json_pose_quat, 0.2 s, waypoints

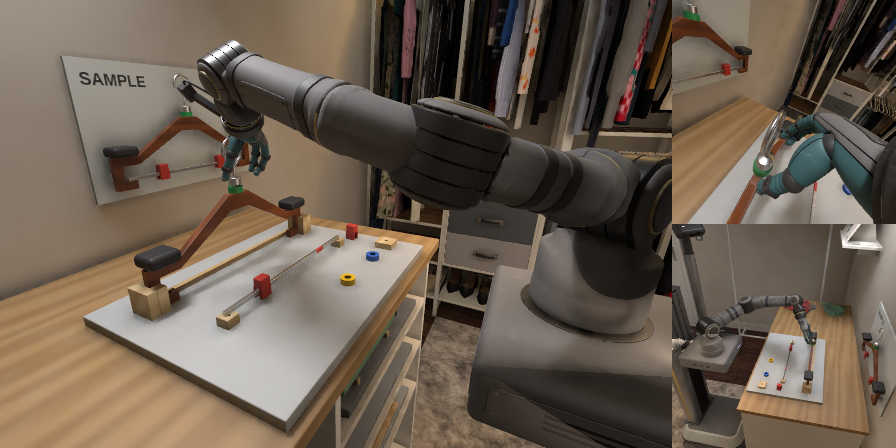R 625 46 1049, 47 -1 -88, 1 -100 1, 62, tips 12 3 105, 18 77 106, 4 77 106. Base. Camera 163 520 1166, 45 -83 -33, -88 -48 0
{"arm": {"position": [0.625, 0.046, 1.049], "rotation": [0.006, 0.970, 0.007, 0.243], "gripper": 0.062, "thumb": [0.012, 0.003, 0.105], "index": [0.018, 0.077, 0.106], "middle": [0.004, 0.077, 0.106]}, "base": [0.000, 0.000, 0.000]}

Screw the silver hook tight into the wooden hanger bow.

{"arm": {"position": [0.621, 0.041, 1.059], "rotation": [0.002, 0.971, 0.101, 0.217], "gripper": 0.074, "thumb": [0.013, -0.003, 0.104], "index": [0.017, 0.082, 0.106], "middle": [0.004, 0.082, 0.105]}}
